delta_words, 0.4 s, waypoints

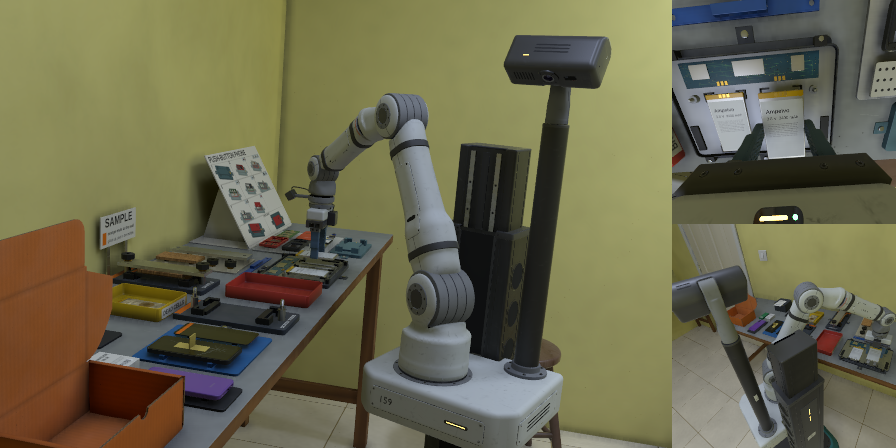R -19 450 1891, 0 100 0, 23 0 97, 58. Base. Camera 502, 1 19 98, 100 -7 0

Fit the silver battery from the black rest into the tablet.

R down 7 cw 1 tipleft 1 close 3 B499500501
